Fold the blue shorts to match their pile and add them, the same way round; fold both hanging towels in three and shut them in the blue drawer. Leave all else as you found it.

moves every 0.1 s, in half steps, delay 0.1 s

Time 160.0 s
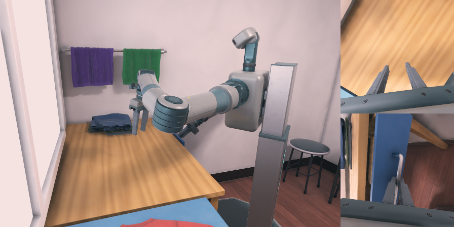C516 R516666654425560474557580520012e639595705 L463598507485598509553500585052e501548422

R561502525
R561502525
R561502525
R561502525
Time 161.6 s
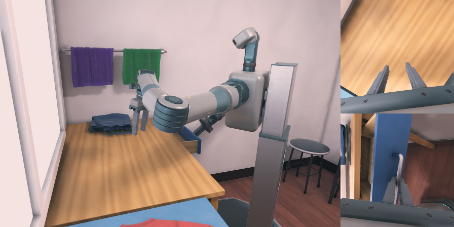C516 R545666664425560474557580520012e664581705 L463598507485598509553500585052e501548422

hold
R515502510
R519502510
R523502513
R525502514
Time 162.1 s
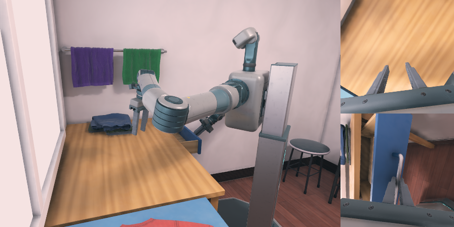C516 R545666664425560474557580520012e664581705 L463598507485598509553500585052e501548422

R527502513
R527502513
R527502513
R527502513
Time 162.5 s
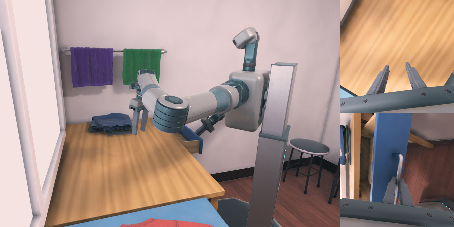C516 R548666665425560474557580520012e666579705 L463598507485598509553500585052e501548422

R527502513
R525502514
R525502514
R525502514
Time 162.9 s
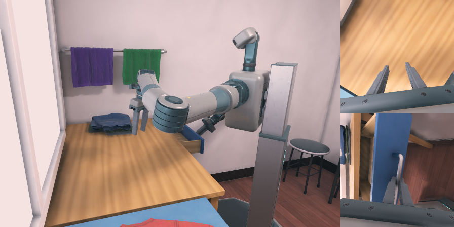C516 R550666665425560474557580520012e668578705 L463598507485598509553500585052e501548422

R527502513
R527502513
R527502513
R527502513
